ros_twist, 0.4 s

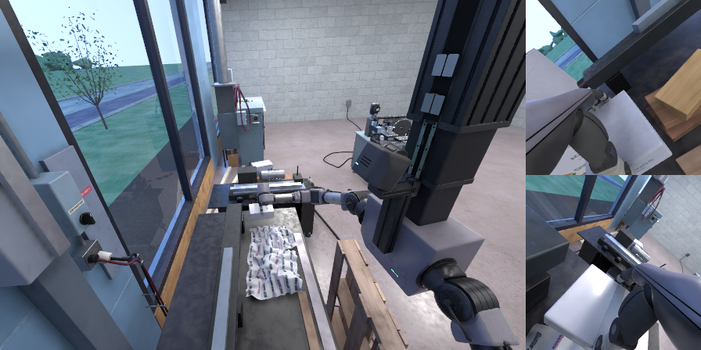R 389 -734 1009, 1 7 -100, -8 -99 -7, 96, tips 15 -13 122, 26 105 124, 5 105 126, -16 104 123, -39 98 105. L 499 520 1039, -8 1 -100, -99 14 8, 96, tips 15 7 123, 28 -122 114, 5 -122 117, -18 -122 112, -41 -108 99. Base. Camera 605 445 1922, -18 -86 -48, -97 22 -4

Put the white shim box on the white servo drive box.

right_twist: {linear: {x: 0.000, y: 0.001, z: -0.001}, angular: {x: 0.00, y: 0.00, z: 0.00}}
right_gripper: {position: 0.088}
right_thumb: {thumb_x: 0.000, thumb_y: 0.000, thumb_z: 0.000}
right_index: {index_x: 0.000, index_y: 0.000, index_z: 0.000}
right_middle: {middle_x: 0.000, middle_y: 0.000, middle_z: -0.001}
right_ring: {ring_x: 0.000, ring_y: 0.000, ring_z: 0.000}
right_little: {little_x: 0.002, little_y: -0.006, little_z: 0.003}
left_twist: {linear: {x: 0.000, y: -0.001, z: 0.121}, angular: {x: 0.00, y: 0.00, z: 0.00}}
left_gripper: {position: 0.096}
left_thumb: {thumb_x: 0.000, thumb_y: -0.003, thumb_z: 0.000}
left_index: {index_x: 0.000, index_y: 0.000, index_z: 0.000}
left_middle: {middle_x: 0.000, middle_y: -0.003, middle_z: -0.002}
left_ring: {ring_x: 0.000, ring_y: 0.002, ring_z: 0.000}
left_little: {little_x: 0.000, little_y: 0.000, little_z: 0.000}
cmd_vel: {linear: {x: 0.000, y: 0.000}, angular: {z: 0.000}}
